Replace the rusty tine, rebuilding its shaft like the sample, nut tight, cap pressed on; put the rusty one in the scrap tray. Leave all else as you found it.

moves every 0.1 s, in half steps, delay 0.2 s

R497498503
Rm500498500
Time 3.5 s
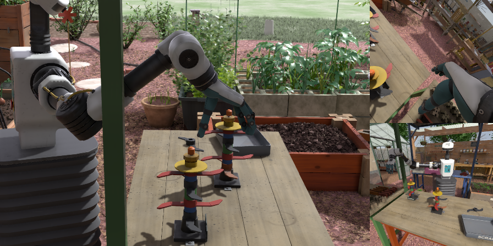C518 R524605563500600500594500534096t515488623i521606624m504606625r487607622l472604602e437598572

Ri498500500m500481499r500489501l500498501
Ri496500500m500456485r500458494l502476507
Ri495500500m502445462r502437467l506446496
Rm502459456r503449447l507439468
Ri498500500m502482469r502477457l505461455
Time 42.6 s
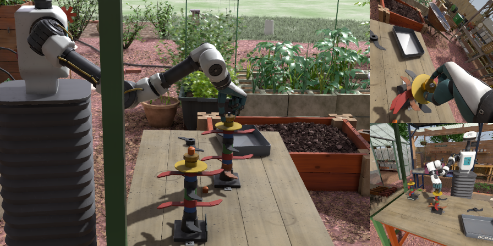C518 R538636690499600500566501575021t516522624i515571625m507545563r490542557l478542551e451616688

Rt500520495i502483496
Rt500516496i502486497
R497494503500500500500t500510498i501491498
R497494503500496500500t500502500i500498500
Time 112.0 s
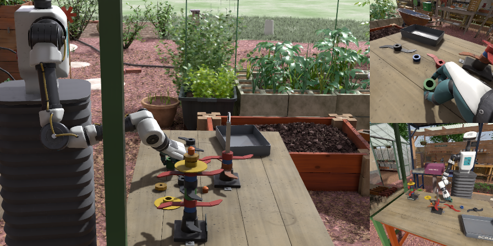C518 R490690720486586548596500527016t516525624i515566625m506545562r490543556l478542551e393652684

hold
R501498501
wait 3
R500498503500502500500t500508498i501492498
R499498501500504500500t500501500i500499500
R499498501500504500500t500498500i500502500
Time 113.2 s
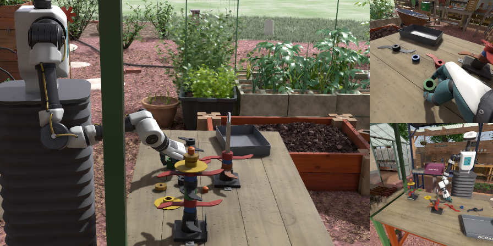C518 R490690720487586549597500525021t516521624i515569625m506545562r490543556l478542551e393653684

R500496503m500500506r500499504
R499478501t500501500m500500506l500500502
R499456501500504500500t500500501i500501500r500500502l500500503
R496448493499514499500t500499500m500499504
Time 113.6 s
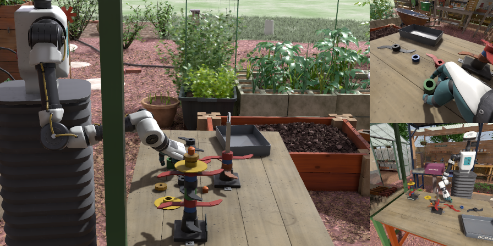C518 R490690720487586549597500525030t515515624i515577626m506544569r490541561l479539555e393653684

R492452489500526500500r500500502l500500503
R493460484500536500500r500500502
R499468479500540500500r500500502
R512472475500540500500t500501500r500500502
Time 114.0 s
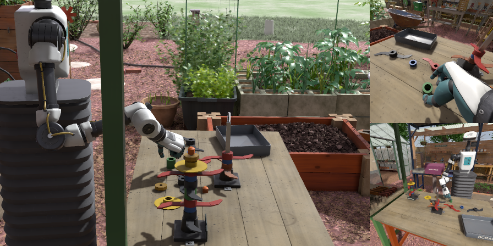C518 R489681718493586550599500513031t515515624i515578626m506543574r490541563l478539558e390652681

R526474469500538500500
R541474465500538500500
R553474460500540500500
R557474458499540501500
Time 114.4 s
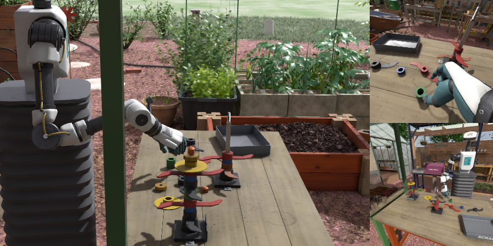C518 R493675712507586550599500487030t515515624i515578626m506543574r490540566l478539559e387652681

R560474455497540500500
R560474455499540499500
R560472455499540499500
R559472457500540500500
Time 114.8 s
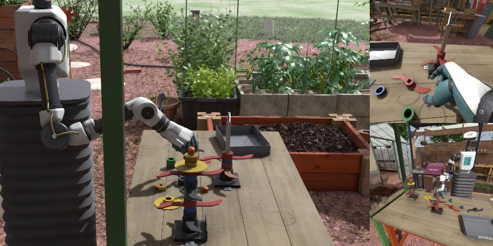C518 R504671703519587546592500461030t515515624i515578626m506543574r490540566l478539559e394652684

R560472458500540500500
R560474458497540500500
R560472458497540500500
R561476463499538499500
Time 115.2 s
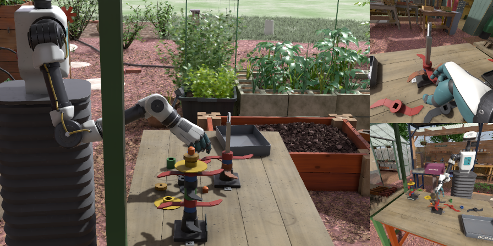C518 R516666694531586540578501438030t515515624i515578626m506543574r490540566l478539559e404652688

R563482470500534500500
R560500489500526500500
R555520513
R542532526
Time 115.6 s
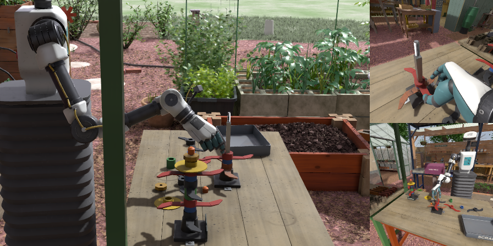C518 R529662686540587531561500420030t515515624i515578626m506543574r490541566l478539559e417649694

R528530523t500503500i500496500
R513520513499502499500t500505500i500495500
R503508506i500495500
R499500501t500504500i500494500
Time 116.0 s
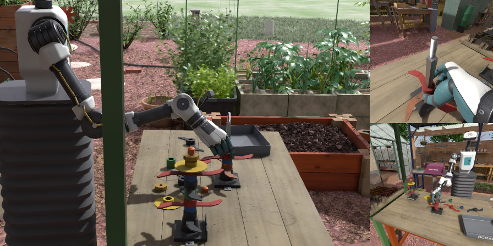C518 R537669689540587529558501419028t515517624i515576626m506543574r490541566l478539559e424646701

R497498503t500504500i500494500
R497500503t500504500i500494500
R497498503t500501500i500497500
Rt501509498i502489497m500500498r500500499l501500499
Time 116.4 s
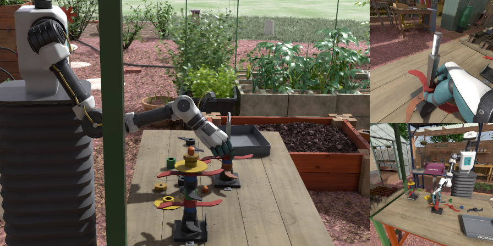C518 R538669690541587529557500418021t515521624i515571626m506543574r490540566l478539559e425646702

Rt501517496i503482495m500500497r500500497l501500497
Rt501521494i503478493m500500497
Rt501520495m500500497r500500497
Rt501521494i502478493m500500497r500500497l501501498
R496496501i503478493m500500497l501501498
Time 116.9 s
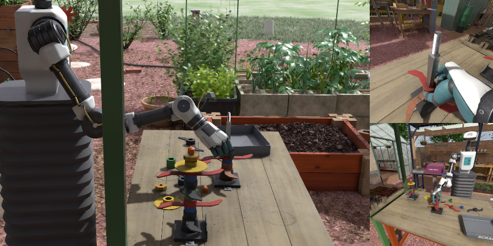C518 R538670690541587529557500418018t515523624i516569625m506543572r490540563l479539557e425646703

Rm500500497r500500497l500500498
R496496501t502520495m500500497l500500498
Rm500500497r500501497l500500498
hold
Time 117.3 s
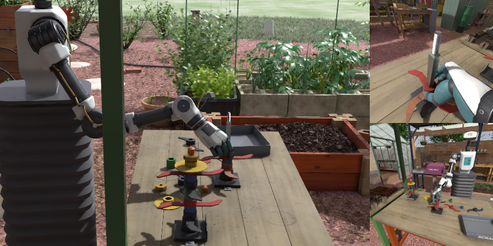C518 R538670690541587529557500418018t515523624i515569625m506543568r490540560l479540554e424647702

Rm500501497l500501498
R497490503r499501498
R497476503
R497456503
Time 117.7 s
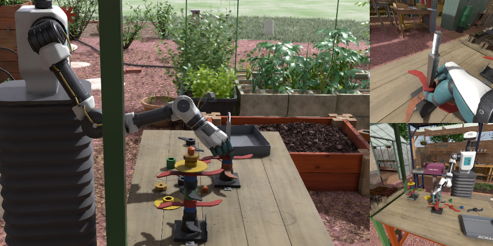C518 R537670690541587529557500418018t516523624i515569625m506544564r491541557l479541552e424647702

R496434501
R496420501
R496416501
R497416503
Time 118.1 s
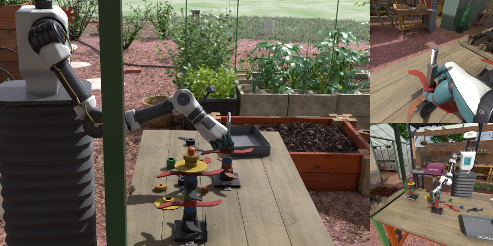C518 R537662690541587529557500418019t516523624i515569625m506544563r490542556l478541551e426646702

R497416503
R497414503
R496414501
R496414501
